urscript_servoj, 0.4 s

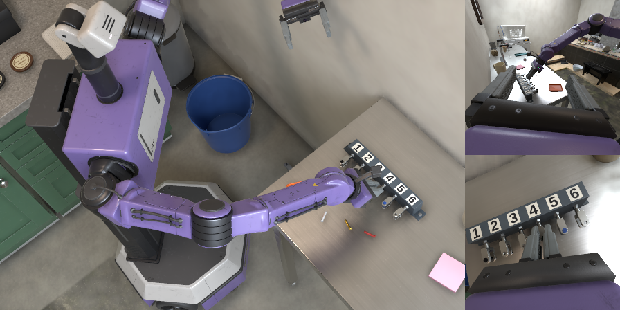R joints 104 18 49 69 102 27 6, 709 -71 909, 53 35 -78, 55 -84 0, 11. L joints 149 75 23 102 32 -65 86, 517 250 1148, 28 -96 -7, -95 -26 -18, 94. Torso joints 750. Camera 652 -820 2558, -18 44 -88, 98 12 -14
servoj([1.8123, 0.3112, 0.8504, 1.2049, 1.7865, 0.4781, 0.1086]) # right
rq_move(226) # right
servoj([2.5969, 1.3106, 0.3979, 1.7862, 0.5499, -1.1371, 1.5055]) # left
rq_move(0) # left
set_torso([0.750])

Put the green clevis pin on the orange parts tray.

servoj([1.8103, 0.3100, 0.8499, 1.2033, 1.7862, 0.4767, 0.1094]) # right
rq_move(237) # right
servoj([2.5945, 1.3088, 0.3991, 1.7846, 0.5521, -1.1378, 1.5046]) # left
